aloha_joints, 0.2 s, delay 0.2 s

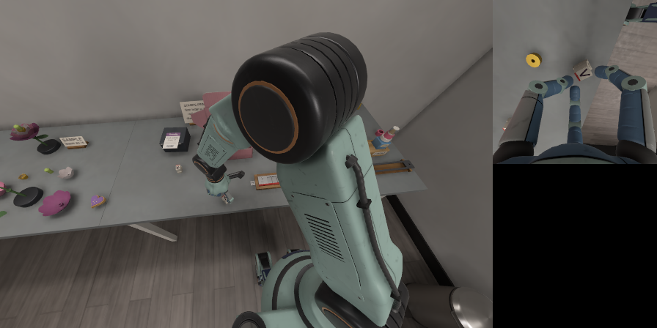R joints -40 29 117 -10 29 -112, 318 280 55, -1 -1 -100, -94 34 0, 28, tips 0 -12 146, 37 21 147, -10 6 146. Torso joints 283. Base. Head -6 57. Camera 42 204 700, 54 -5 -84, -10 -100 0
[-0.693, 0.515, 2.034, -0.180, 0.511, -1.949, 0.20, 0.000, -0.012, 0.146, 0.037, 0.021, 0.147, -0.010, 0.006, 0.146, 0.283, 0.000, 0.000, 0.000, -0.098, 1.002]

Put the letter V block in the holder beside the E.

[-0.689, 0.566, 2.039, -0.196, 0.452, -1.937, 0.20, 0.000, -0.012, 0.146, 0.037, 0.021, 0.147, -0.010, 0.006, 0.146, 0.283, 0.000, 0.000, 0.000, -0.097, 1.002]
